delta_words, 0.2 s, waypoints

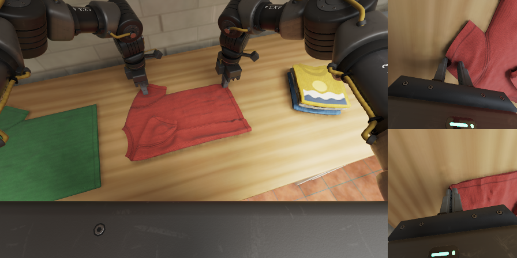R 125 553 527, -1 100 3, 30 3 -95, 2. L -200 563 510, 0 100 0, 29 0 -96, 25. Base. Head 0 60. Camera 578, 0 87 50, 100 0 0

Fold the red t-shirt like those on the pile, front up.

R right 0 open 2 L right 1 down 1 near 4 tipaway 0 close 3 B500500500 E499500
